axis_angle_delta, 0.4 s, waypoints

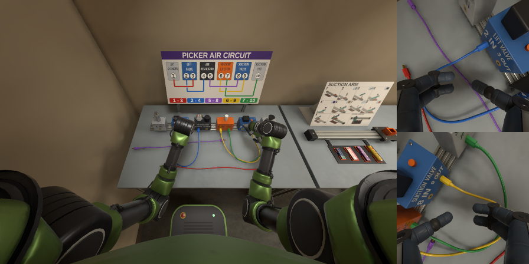R 540 -329 92, 23 -20 -95, -77 -63 -5, 32, tips 0 -25 129, 12 24 130, -12 24 131. L 538 103 92, 13 36 -92, 82 -56 -10, 27, tips 0 23 129, 12 -21 131, -12 -22 130. Base. Head 0 56. Camera 104 -1 773, 56 0 -83, 0 -100 0

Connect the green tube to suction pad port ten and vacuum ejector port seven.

right position: 2.7 7.2 -1.4; rotation: -0.28 0.13 -0.95 22.6; thumb: 0.0 0.0 0.0; index: 0.0 0.0 0.0; middle: 0.0 -0.1 0.0
left position: 0.5 16.1 -1.4; rotation: 0.03 -0.06 1.00 25.4; gripper: 2.7; thumb: 0.0 0.0 0.0; index: 0.0 0.0 0.0; middle: 0.0 0.0 0.0
base: 0.0 0.0 0.0
